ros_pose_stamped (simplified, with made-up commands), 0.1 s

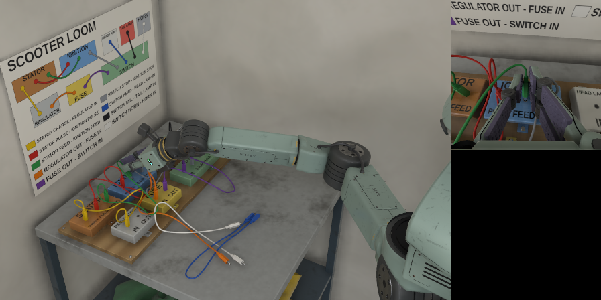R 1000 -8 78, 80 22 -56, 27 -96 0, 10. Base. Camera 67 708 892, 53 -64 -56, -77 -64 -1
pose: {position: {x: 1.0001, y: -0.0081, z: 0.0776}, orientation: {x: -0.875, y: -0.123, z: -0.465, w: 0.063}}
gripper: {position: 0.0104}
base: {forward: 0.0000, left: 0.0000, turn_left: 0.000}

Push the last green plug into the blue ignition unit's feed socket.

pose: {position: {x: 0.9920, y: -0.0108, z: 0.0716}, orientation: {x: -0.879, y: -0.122, z: -0.456, w: 0.063}}
gripper: {position: 0.0000}
base: {forward: -0.0002, left: 0.0000, turn_left: 0.000}
